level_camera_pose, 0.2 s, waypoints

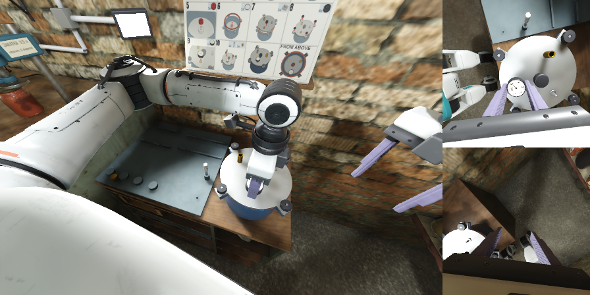R 352 299 164, 0 100 0, 40 0 -92, 80. L 95 380 215, 1 100 0, 37 0 93, 48. Base. Head 25 46. Camera 566, 0 72 69, 100 0 0
R588575291500600500540500408080 L524595304501600500537500593048 B500500500 E500500

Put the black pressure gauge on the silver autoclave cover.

L524595304500600500537500593061
